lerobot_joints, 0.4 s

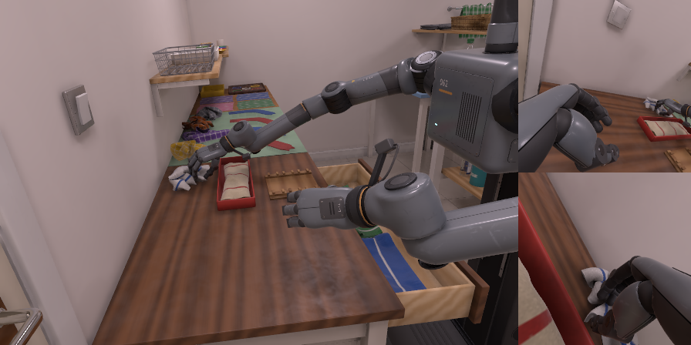R joints 62 47 -87 37 -8 6 84, 828 -351 831, 45 -18 -87, 84 41 35, 25, tips 17 26 123, 25 67 124, 6 68 124, -14 68 121. L joints 12 99 -36 116 -3 19 152, 531 214 999, 2 -86 -51, -100 -2 0, 28, tips 17 -24 124, 26 -69 125, 6 -69 125, -15 -69 121. Torso joints 598. Base. Camera 632 783 1325, -1 -91 -41, -100 5 -8
{"right_j1.pos": 62.1, "right_j2.pos": 46.5, "right_j3.pos": -87.1, "right_j4.pos": 37.1, "right_j5.pos": -7.6, "right_j6.pos": 6.4, "right_j7.pos": 84.5, "right_grip.pos": 26, "right_thumb_x.pos": 17.0, "right_thumb_y.pos": 26.2, "right_thumb_z.pos": 123.5, "right_index_x.pos": 25.3, "right_index_y.pos": 66.8, "right_index_z.pos": 124.3, "right_middle_x.pos": 5.6, "right_middle_y.pos": 67.7, "right_middle_z.pos": 124.2, "right_ring_x.pos": -14.5, "right_ring_y.pos": 68.1, "right_ring_z.pos": 121.3, "left_j1.pos": 12.4, "left_j2.pos": 98.6, "left_j3.pos": -35.9, "left_j4.pos": 115.9, "left_j5.pos": -2.6, "left_j6.pos": 19.4, "left_j7.pos": 151.9, "left_grip.pos": 30, "left_thumb_x.pos": 16.8, "left_thumb_y.pos": -24.2, "left_thumb_z.pos": 123.6, "left_index_x.pos": 25.5, "left_index_y.pos": -69.1, "left_index_z.pos": 124.6, "left_middle_x.pos": 5.6, "left_middle_y.pos": -69.3, "left_middle_z.pos": 124.5, "left_ring_x.pos": -14.5, "left_ring_y.pos": -69.0, "left_ring_z.pos": 121.3, "t1.pos": 598.3, "forward.pos": 0.0, "left.pos": 0.0, "turn_left.pos": 0.0}

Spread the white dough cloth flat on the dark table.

{"right_j1.pos": 60.8, "right_j2.pos": 45.4, "right_j3.pos": -84.8, "right_j4.pos": 35.3, "right_j5.pos": -8.2, "right_j6.pos": 9.5, "right_j7.pos": 80.4, "right_grip.pos": 26, "right_thumb_x.pos": 16.8, "right_thumb_y.pos": 26.0, "right_thumb_z.pos": 123.1, "right_index_x.pos": 25.4, "right_index_y.pos": 67.0, "right_index_z.pos": 124.3, "right_middle_x.pos": 5.6, "right_middle_y.pos": 67.8, "right_middle_z.pos": 124.2, "right_ring_x.pos": -14.5, "right_ring_y.pos": 68.0, "right_ring_z.pos": 121.3, "left_j1.pos": 12.5, "left_j2.pos": 98.6, "left_j3.pos": -35.9, "left_j4.pos": 115.9, "left_j5.pos": -2.6, "left_j6.pos": 19.4, "left_j7.pos": 152.0, "left_grip.pos": 30, "left_thumb_x.pos": 16.8, "left_thumb_y.pos": -24.4, "left_thumb_z.pos": 123.6, "left_index_x.pos": 25.7, "left_index_y.pos": -69.7, "left_index_z.pos": 124.7, "left_middle_x.pos": 5.6, "left_middle_y.pos": -69.0, "left_middle_z.pos": 125.1, "left_ring_x.pos": -14.1, "left_ring_y.pos": -69.1, "left_ring_z.pos": 121.3, "t1.pos": 598.3, "forward.pos": 0.0, "left.pos": 0.0, "turn_left.pos": 0.0}
